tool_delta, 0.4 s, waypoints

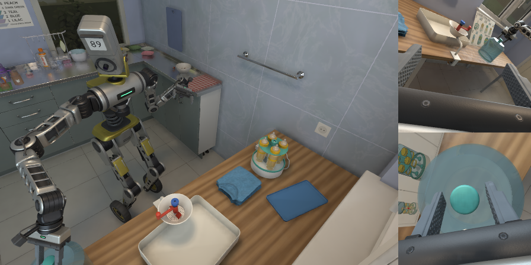R -457 768 277, -10 87 -49, -98 0 19, 55. L -80 683 1196, 6 7 -100, -91 -40 -8, 110. Base. Camera 988, 2 62 78, 100 -3 0

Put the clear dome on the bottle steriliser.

R498500501500500500500 L500500500 B500500500
